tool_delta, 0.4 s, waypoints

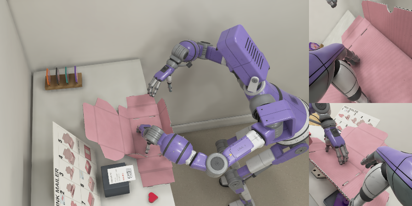R 48 1445 1301, -9 92 -37, -79 -29 -53, 96, tips 15 -12 123, 21 105 124, 4 106 126, -12 107 122. L -35 1545 1069, -22 98 -2, 17 2 -98, 96, tips 15 14 122, 21 -106 124, 4 -106 125, -12 -107 122. Base. Camera 1559, 1 76 65, 100 -1 0

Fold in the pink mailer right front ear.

R498504524500501499500t500500501i500500500m500499500r500500500 L502501511499501501493t499495502i500500501m501498500r500500500 B500500500
